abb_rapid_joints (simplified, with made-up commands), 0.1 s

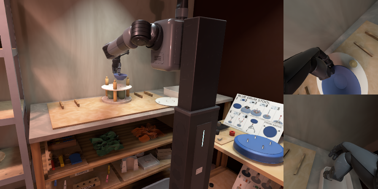R joints 64 85 -75 120 49 -64 84, 600 -295 1083, 1 0 -100, 94 -34 1, 50, tips 17 14 123, 27 80 124, 6 80 124, -16 80 121. L joints 67 26 -52 63 58 -86 37, 678 82 1025, -44 5 -90, -89 9 44, 0, tips 17 -40 122, 24 -54 124, 6 -54 124, -13 -48 120. Torso joints 757. Base. Camera -695 681 1240, 83 -50 -25, -51 -86 2
T_ROB_R: MoveAbsJ [63.7,84.9,-74.7,119.7,48.7,-64.0,83.7], v10, fine, tool0;
T_ROB_R: g_MoveTo 49.6;
T_ROB_R: Set_thumb [16.6,13.7,123.5];
T_ROB_R: Set_index [26.6,80.1,124.3];
T_ROB_R: Set_middle [5.6,79.6,124.3];
T_ROB_R: Set_ring [-15.5,79.7,121.4];
T_ROB_L: MoveAbsJ [66.7,25.5,-52.4,62.5,58.4,-86.1,37.3], v10, fine, tool0;
T_ROB_L: g_MoveTo 0.0;
T_ROB_L: Set_thumb [16.6,-40.2,122.5];
T_ROB_L: Set_index [24.1,-54.3,124.2];
T_ROB_L: Set_middle [5.6,-54.2,123.8];
T_ROB_L: Set_ring [-12.7,-48.2,120.2];
Set_torso [757.3];
Set_base [0.0,0.0,0.0];

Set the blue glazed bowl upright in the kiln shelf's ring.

T_ROB_R: MoveAbsJ [63.6,85.0,-74.7,119.7,48.8,-63.9,83.6], v10, fine, tool0;
T_ROB_R: Set_thumb [17.2,13.5,124.2];
T_ROB_R: Set_index [26.2,80.2,124.3];
T_ROB_R: Set_middle [5.6,79.5,124.4];
T_ROB_R: Set_ring [-15.6,79.9,121.4];
T_ROB_L: MoveAbsJ [66.6,24.2,-53.7,55.5,58.6,-81.2,29.4], v300, fine, tool0;
T_ROB_L: Set_thumb [21.6,-72.0,105.5];
T_ROB_L: Set_index [22.2,-34.4,114.3];
T_ROB_L: Set_middle [5.6,-44.6,119.1];
T_ROB_L: Set_ring [-12.7,-44.8,118.3];
Set_base [-0.2,0.0,0.0];
